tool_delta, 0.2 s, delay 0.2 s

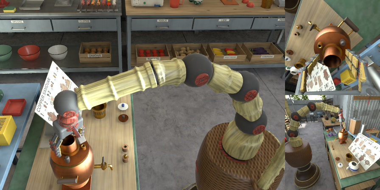R -268 784 614, -19 96 20, -71 1 -70, 92. Camera 1072, 2 65 76, 100 -3 0

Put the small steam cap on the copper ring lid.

R500500439500500500500
